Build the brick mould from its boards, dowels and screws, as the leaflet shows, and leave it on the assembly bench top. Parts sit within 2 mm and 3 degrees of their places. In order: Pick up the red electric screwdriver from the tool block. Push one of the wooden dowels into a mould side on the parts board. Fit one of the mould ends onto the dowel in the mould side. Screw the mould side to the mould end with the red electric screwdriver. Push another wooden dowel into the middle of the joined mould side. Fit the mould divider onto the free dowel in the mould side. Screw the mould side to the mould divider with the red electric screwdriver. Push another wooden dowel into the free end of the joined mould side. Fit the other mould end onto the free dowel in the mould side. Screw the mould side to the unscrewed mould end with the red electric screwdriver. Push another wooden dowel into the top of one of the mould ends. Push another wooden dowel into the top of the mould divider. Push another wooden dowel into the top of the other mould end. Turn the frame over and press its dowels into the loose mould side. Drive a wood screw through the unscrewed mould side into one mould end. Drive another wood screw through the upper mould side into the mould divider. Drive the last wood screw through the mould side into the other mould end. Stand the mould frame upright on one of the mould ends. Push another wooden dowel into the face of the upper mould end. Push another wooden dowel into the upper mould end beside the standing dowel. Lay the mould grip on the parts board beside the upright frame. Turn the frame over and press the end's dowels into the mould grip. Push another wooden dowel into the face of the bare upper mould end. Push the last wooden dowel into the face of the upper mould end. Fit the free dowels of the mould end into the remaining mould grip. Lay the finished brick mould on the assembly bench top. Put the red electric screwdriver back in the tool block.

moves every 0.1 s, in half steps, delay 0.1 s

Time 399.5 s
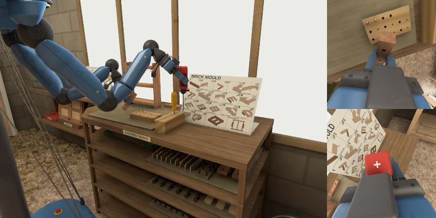C518 R524549505571570497496500400046e432563475 L440586553530595505535494407029e354570535

L491510531535574508500
L493514533537574510500
L494516536537574510500
L495516534534574512500
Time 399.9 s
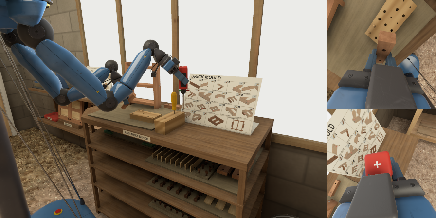C518 R524549505571570497496500400046e432563475 L438589560529595515479521404029e352571535

L495518534536572514500
L494518536535572516500
L494516536535572518500
L495516534535572520500
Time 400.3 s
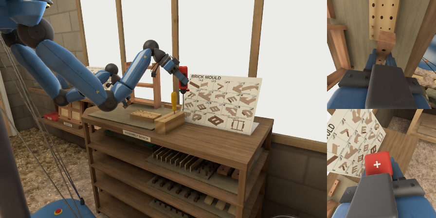C518 R524549505571570497496500400046e432563475 L437593568529593523431537438029e350572536

L495516534536572522500
L495516534536570524500
L495516534533570526500
L495514532532566523500
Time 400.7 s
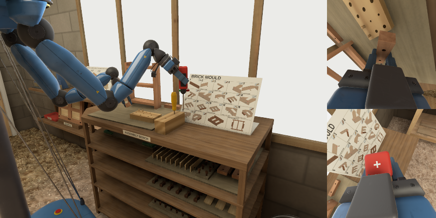C518 R524549505571570497496500400046e432563475 L437597575527591533405531493029e348573536

L496508520519540514500
L497502505507514506500
L500498500502502500500
hold
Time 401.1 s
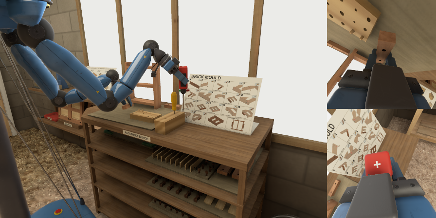C518 R524549505571570497496500400046e432563475 L436599579527589536404521520029e347573536

L500500502502504502500
L497506514514528513500
L494514525526550522500
L495526523524546522500
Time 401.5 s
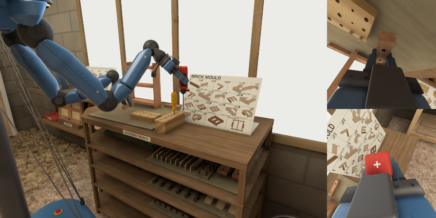C518 R524549505571570497496500400046e432563475 L436600581527588539407513535029e347573536

L496536518515532516500
L496540507508516508500
L498536502
L500528500
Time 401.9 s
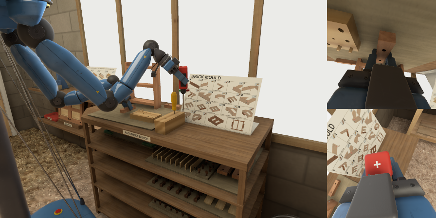C518 R524549505571570497496500400046e432563475 L435608584526587542416499554029e345574536

L498518500
L498508500
hold
hold
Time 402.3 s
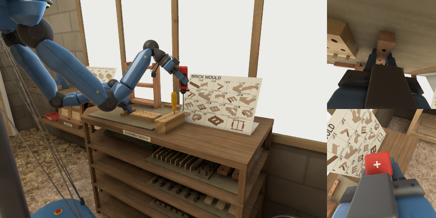C518 R524549505571570497496500400046e432563475 L435612584526587542416499554029e344575536

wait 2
R486512491500488502500 L498500500500502500510
R470528479500474502500 L498500500500502500508
R460538469500464500500
R454540465500458500500
